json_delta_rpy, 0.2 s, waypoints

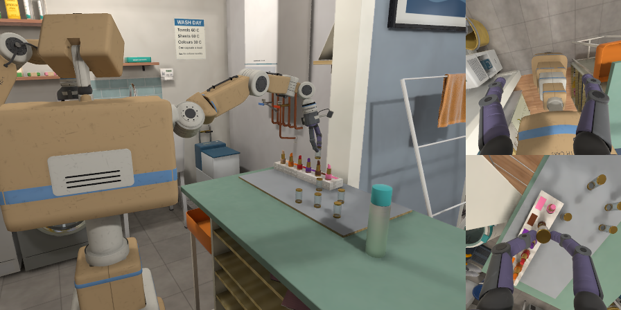R 106 -828 161, -20 -16 -97, -63 78 1, 18, tips 0 -18 146, 0 17 146. L 404 69 284, 0 0 -100, 0 -100 0, 126, tips 0 75 146, 0 -74 147. Base. Camera -961 -63 501, 90 -34 -27, -36 -93 -2

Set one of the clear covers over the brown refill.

{"right": {"position": {"x": -1.3, "y": -4.4, "z": -4.0}, "rotation": {"roll": -0.3, "pitch": -0.1, "yaw": -0.1}, "grip": 0.03, "thumb": {"thumb_x": 0.0, "thumb_y": 7.7, "thumb_z": -3.0}, "index": {"index_x": 0.0, "index_y": -11.7, "index_z": -4.8}}, "left": {"position": {"x": -0.5, "y": 0.6, "z": -0.1}, "rotation": {"roll": -0.1, "pitch": 0.0, "yaw": 0.0}}, "base": {"forward": 0.1, "left": 0.0, "turn_left": 0.1}}
